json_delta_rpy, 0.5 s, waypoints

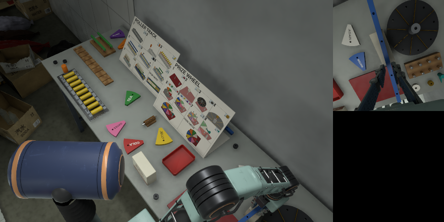R 447 -104 156, 0 0 -100, -9 -100 0, 23. Base. Camera -43 -126 1223, 37 46 -80, 79 -62 1

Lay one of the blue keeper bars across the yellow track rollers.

{"arm": {"position": {"x": -1.3, "y": 0.6, "z": -30.0}, "rotation": {"roll": -0.1, "pitch": 0.0, "yaw": 0.0}}, "base": {"forward": 0.0, "left": -0.1, "turn_left": 0.0}}
